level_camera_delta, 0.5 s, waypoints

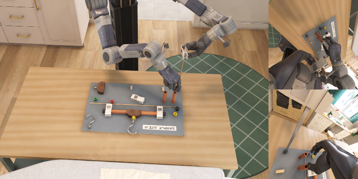R 188 1124 982, 0 100 1, 86 0 -51, 34, tips 15 22 124, 23 71 126, 6 71 126, -10 40 66, -22 39 59. L 249 977 1093, -99 2 -12, -2 -100 2, 24, tips 15 -27 124, 24 -65 125, 5 -66 125, -10 -43 56, -22 -41 51. Base. Camera 1266, 0 76 65, 100 0 0

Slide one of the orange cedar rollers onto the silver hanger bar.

R526531499499498500501t500500500i500500500m500500500r500500500l500500500 L500500500500500500486t502477493i499512496m500513495r500500500l501500501 B500500500
